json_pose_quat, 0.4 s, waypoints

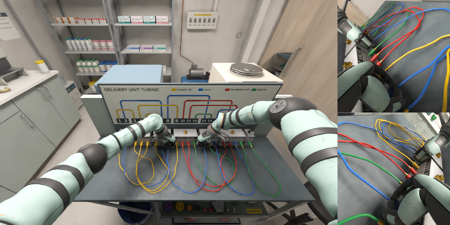R 511 -197 43, 0 -17 -99, 5 98 -17, 0, tips 17 31 90, 16 45 91, 6 37 53. L 512 3 41, 0 17 -99, -6 98 17, 0, tips 17 -30 90, 16 -45 92, 5 -37 53. Base. Head 0 38. Camera 84 0 643, 77 0 -63, 0 -100 0
{"right": {"position": [0.511, -0.197, 0.043], "rotation": [0.002, 0.023, 0.996, -0.085], "gripper": 0.000, "thumb": [0.017, 0.031, 0.090], "index": [0.016, 0.045, 0.091], "middle": [0.006, 0.037, 0.053]}, "left": {"position": [0.512, 0.003, 0.041], "rotation": [0.004, -0.029, 0.996, 0.085], "gripper": 0.000, "thumb": [0.017, -0.030, 0.090], "index": [0.016, -0.045, 0.092], "middle": [0.005, -0.037, 0.053]}, "base": [0.000, 0.000, 0.000], "head": [0.000, 0.662]}

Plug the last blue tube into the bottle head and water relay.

{"right": {"position": [0.513, -0.198, 0.042], "rotation": [0.003, 0.024, 0.996, -0.085], "thumb": [0.016, 0.035, 0.088], "index": [0.017, 0.040, 0.089]}, "left": {"position": [0.514, 0.005, 0.040], "rotation": [0.002, -0.031, 0.996, 0.086], "thumb": [0.016, -0.036, 0.088], "index": [0.018, -0.040, 0.088]}, "base": [0.000, 0.001, 0.000], "head": [-0.001, 0.660]}
